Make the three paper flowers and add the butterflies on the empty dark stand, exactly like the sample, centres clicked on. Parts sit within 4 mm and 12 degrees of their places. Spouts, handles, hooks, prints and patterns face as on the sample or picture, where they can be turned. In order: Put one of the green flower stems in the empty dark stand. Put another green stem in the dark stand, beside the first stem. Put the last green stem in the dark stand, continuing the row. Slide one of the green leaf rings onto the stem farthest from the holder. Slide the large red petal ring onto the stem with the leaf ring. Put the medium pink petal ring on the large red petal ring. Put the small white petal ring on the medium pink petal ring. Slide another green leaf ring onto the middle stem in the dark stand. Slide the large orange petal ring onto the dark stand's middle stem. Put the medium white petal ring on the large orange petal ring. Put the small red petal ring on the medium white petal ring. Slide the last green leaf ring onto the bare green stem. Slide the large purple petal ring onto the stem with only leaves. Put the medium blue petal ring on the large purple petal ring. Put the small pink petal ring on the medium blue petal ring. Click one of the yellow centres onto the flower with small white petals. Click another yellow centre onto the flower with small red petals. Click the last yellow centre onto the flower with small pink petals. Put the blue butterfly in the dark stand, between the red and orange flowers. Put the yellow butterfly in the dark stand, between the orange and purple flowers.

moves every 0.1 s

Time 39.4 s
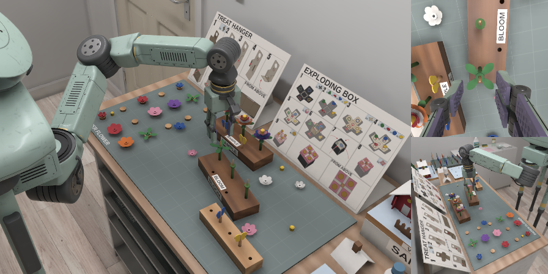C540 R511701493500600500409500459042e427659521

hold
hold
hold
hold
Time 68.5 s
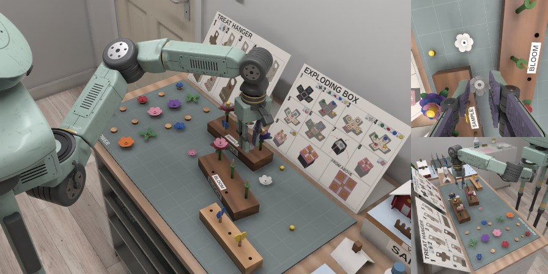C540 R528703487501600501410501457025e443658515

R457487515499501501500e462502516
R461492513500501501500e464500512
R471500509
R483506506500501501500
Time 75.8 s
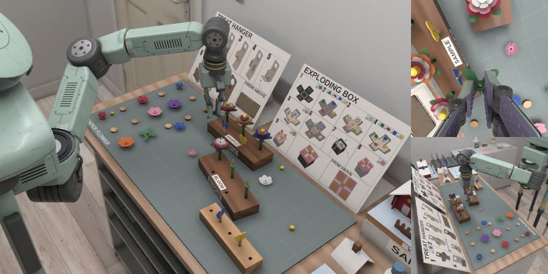C540 R507700517499600501402499479012e418662523

R515490448500493500500
R515492447500493500500
R515492447499493500500
R515495447499493499500
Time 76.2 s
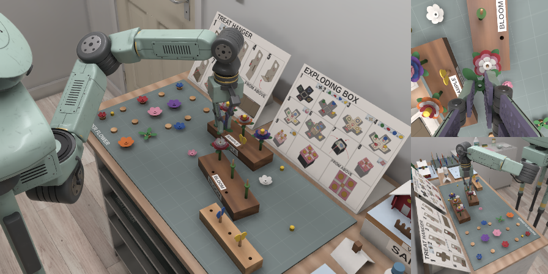C540 R513697495499600501405499469012e427656519

R515498448499493499500e528500492
R513505452499493500500e529506494
R512511459499494500500
R508515473500495500500
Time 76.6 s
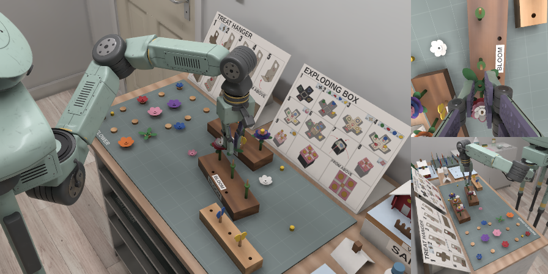C540 R519700476500600500408500461012e438656516

R504514486500497500500
R501509496
R500504499
hold
hold
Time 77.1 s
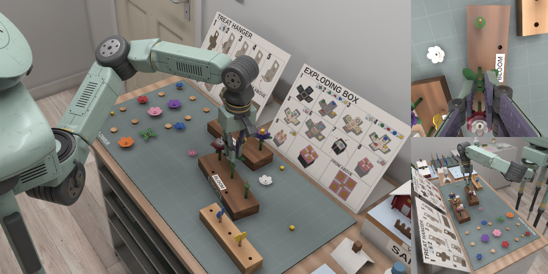C540 R519703474499600500409500459012e440657516

R500503501500497500500
R499506501500494500500
R499511501500495500500
R500513500
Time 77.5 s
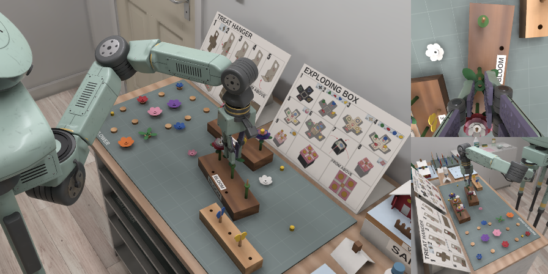C540 R519705475499600500411500454012e440657516

R500514500
R500513500499500500513
R500509500
R500505500500500499500
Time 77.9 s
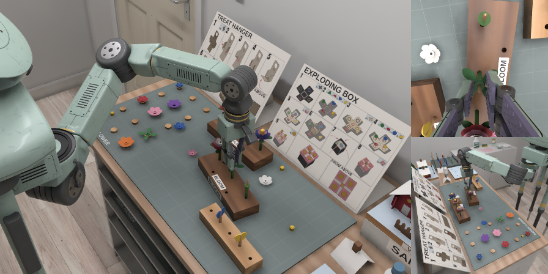C540 R519710474499600499411499454020e440660517

R500501500
hold
R500498500
R500497500
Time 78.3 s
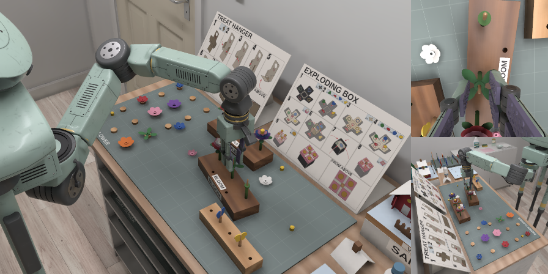C540 R519711475500600500411500454026e440660517

R500497500
hold
hold
hold
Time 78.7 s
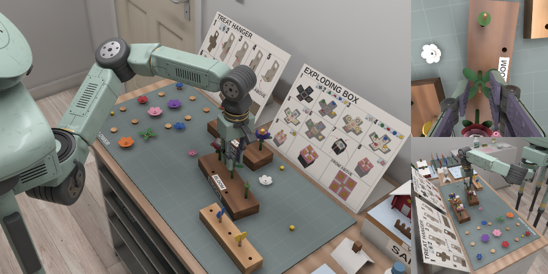C540 R519710475500600500411500454026e440659517

hold
hold
hold
hold
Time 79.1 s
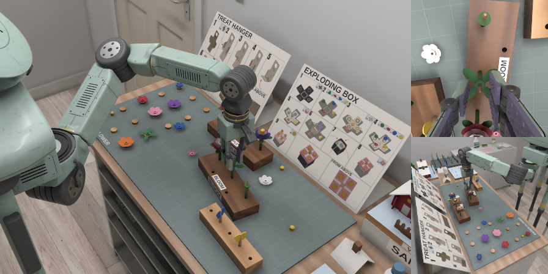C540 R519710475500600500411500454026e440659517

hold
hold
R499490501
R495480503500499500500
R482477510
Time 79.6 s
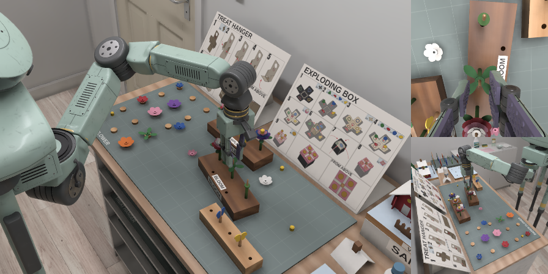C540 R518706475500600500412500453025e439658517

R469482517500498501500
R458492523500498501500
R452501526500498500530
R450508528500497500500
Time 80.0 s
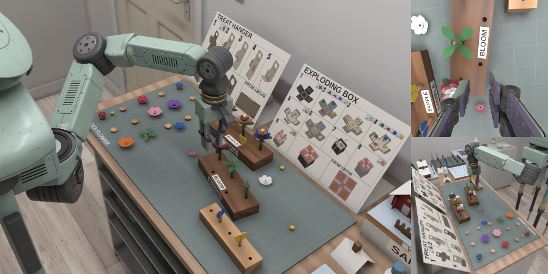C540 R502702483500600500413500451026e421657521

R450511528
R451514527500498501500
R450516527500497501500
R452516526
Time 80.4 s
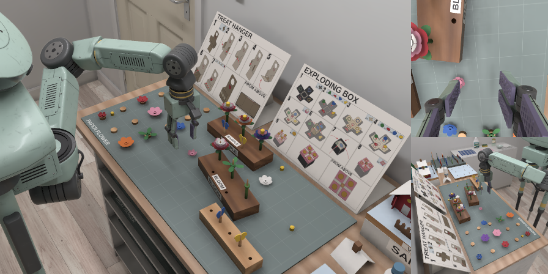C540 R482707495501600500415501448055e398664524

R451517527500498501500
R452517527500498501500e443512487
R452518527500497501500e441504479
R452517526500497501500e445510478
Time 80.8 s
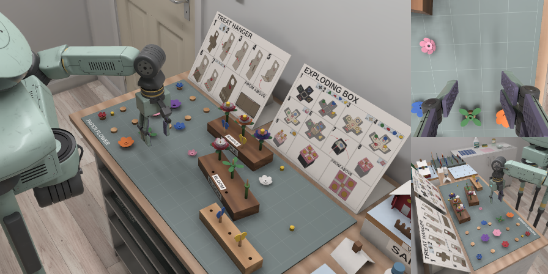C540 R461714506500600500417500445056e373670519

R454517525500498501500e448509475
R456517525500498500500e453502470
R460516522500498500500e461504472
R470514516500498501500e473510482
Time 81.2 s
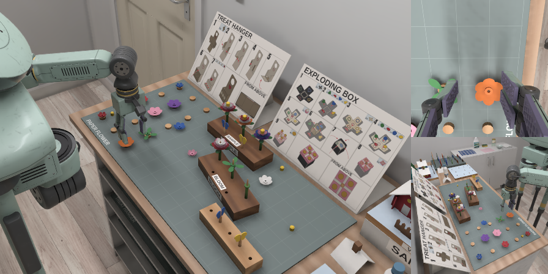C540 R442721516501600500418500442056e353674507

R482511510
R492506505
hold
hold
